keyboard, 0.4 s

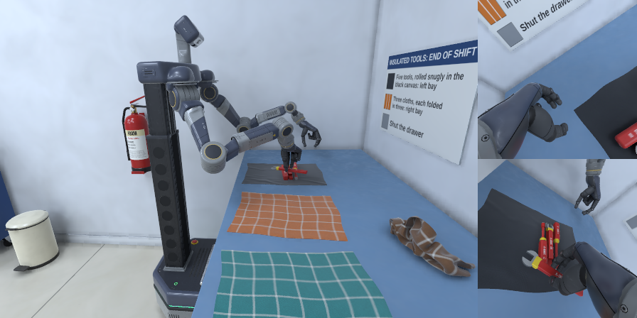R 208 389 1085, 0 100 0, 51 0 86, 13, tips 16 33 124, 24 60 126, 6 60 125, -10 43 56, -22 42 51. L 385 359 1370, -5 98 -20, -97 0 25, 39, tips 15 -20 124, 24 -74 126, 6 -74 125, -10 -40 66, -22 -39 59. Base. Camera 1282, -1 30 95, 100 4 0

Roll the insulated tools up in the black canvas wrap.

R> d7 r3 w30 e14 x13 L> x1
